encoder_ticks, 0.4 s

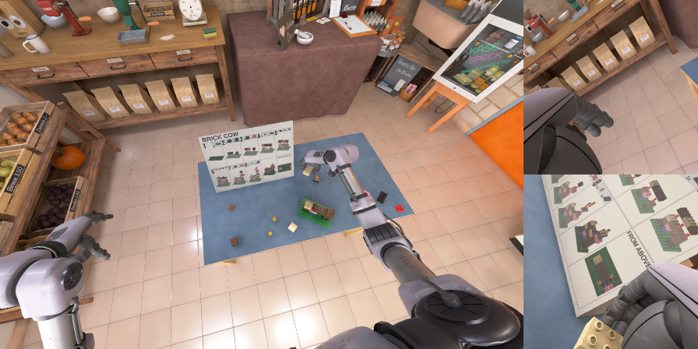R joints 14 29 84 52 -69 -42, 526 -406 83, 0 0 -100, 81 58 0, 26, tips 15 25 124, 22 66 125, 5 66 125, -12 41 58, -27 38 53. L joints 11 36 130 32 -97 22, 470 364 307, 0 0 -100, -100 0 0, 96, tips 15 12 123, 26 -105 124, 5 -106 125, -16 -106 122, -40 -102 103. Torso joints 528. Base. Head -23 62. Camera 219 -25 842, 43 -18 -88, -39 -92 0
2204,2379,3000,2642,1260,1575,26,15,25,124,22,66,125,5,66,125,-12,41,58,-27,38,53,2169,2453,3526,2409,941,2300,96,15,12,123,26,-105,124,5,-106,125,-16,-106,122,-40,-102,103,528,0,0,2048,1788,2754

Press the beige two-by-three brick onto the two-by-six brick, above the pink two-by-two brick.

2154,2351,3111,2386,1304,1999,11,19,57,113,21,48,120,5,51,119,-12,42,56,-27,39,52,2170,2452,3525,2408,941,2299,96,15,12,123,26,-105,124,5,-106,125,-16,-106,122,-40,-102,103,528,0,0,2048,1789,2754
